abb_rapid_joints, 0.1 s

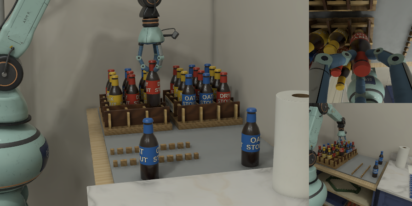R joints -7 18 92 -3 65 129, 501 49 236, 1 -4 -100, -51 -86 3, 19, tips 0 -16 145, 15 10 145, -16 9 145. Torso joints 317. Base. Camera 226 -1505 511, 17 95 -25, 98 -18 -3
MoveAbsJ [-6.8,18.3,91.6,-3.0,65.4,128.8], vmax, fine, tool0;
g_MoveTo 19.2;
Set_thumb [0.0,-16.4,144.6];
Set_index [15.3,9.8,144.7];
Set_middle [-15.8,9.1,144.8];
Set_torso [316.5];
Set_base [0.0,0.0,0.0];

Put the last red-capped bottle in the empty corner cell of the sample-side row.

MoveAbsJ [-7.0,19.9,94.4,-3.5,60.9,129.5], vmax, fine, tool0;
g_MoveTo 18.5;
Set_thumb [0.0,10.6,126.2];
Set_index [-16.9,-11.9,116.7];
Set_middle [17.3,-9.7,116.8];
Set_base [0.0,-0.2,0.0];
